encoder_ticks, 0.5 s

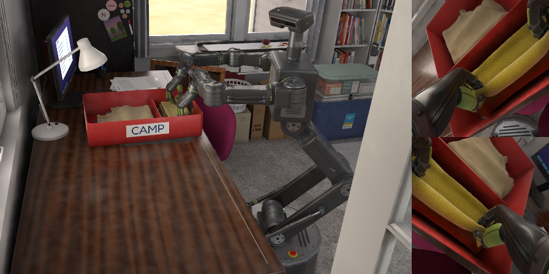R joints 72 51 -71 85 75 -72 9, 548 -282 78, -23 -10 -97, 88 39 -25, 7, tips 19 40 122, 21 62 125, 4 61 124, -13 58 122, -28 59 109. L joints 86 0 -93 80 65 -87 95, 480 -89 78, -25 -6 -97, -94 -22 26, 6, tips 12 -39 123, 21 -60 125, 5 -61 125, -13 -56 122, -27 -58 109. Torso joints 351. Base. Camera 388 1843 956, 0 -89 -45, -100 -2 5
2868,2627,1242,3019,2901,1230,2145,7,19,40,122,21,62,125,4,61,124,-13,58,122,-28,59,109,3027,2051,986,2962,2785,1053,3129,6,12,-39,123,21,-60,125,5,-61,125,-13,-56,122,-27,-58,109,351,0,0,2048

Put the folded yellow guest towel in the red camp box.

2869,2624,1242,3016,2901,1228,2145,0,17,50,118,20,53,122,4,59,123,-13,58,122,-28,59,109,3027,2053,985,2964,2784,1053,3130,0,16,-52,118,21,-52,122,5,-56,123,-13,-56,122,-27,-58,109,351,0,0,2048
